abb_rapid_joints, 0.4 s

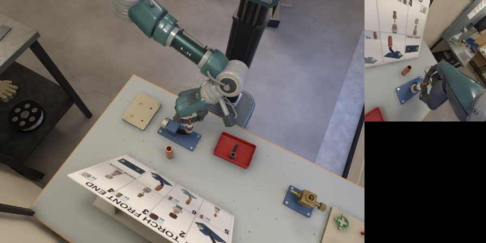R joints 91 9 -105 97 66 -104 142, 509 29 153, 0 0 -100, 58 -81 0, 1, tips 18 34 107, 20 55 108, 7 45 63, -10 43 56, -22 42 51. Torso joints 783. Camera 801 180 863, -36 -21 -91, -50 86 -1
MoveAbsJ [90.9,9.3,-105.4,96.7,66.3,-104.4,142.1], vmax, fine, tool0;
g_MoveTo 0.8;
Set_thumb [18.0,33.9,106.6];
Set_index [20.1,54.8,108.4];
Set_middle [6.7,44.7,63.0];
Set_ring [-10.4,42.8,55.7];
Set_little [-22.0,41.9,51.2];
Set_torso [783.2];

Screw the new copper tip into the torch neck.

MoveAbsJ [96.4,18.0,-110.4,109.6,55.0,-85.9,117.2], vmax, fine, tool0;
g_MoveTo 8.1;
Set_thumb [17.9,28.0,107.5];
Set_index [20.1,60.9,108.3];
Set_middle [6.7,44.7,64.0];
Set_ring [-10.4,42.8,56.7];
Set_little [-21.6,41.8,51.2];
Set_torso [775.7];
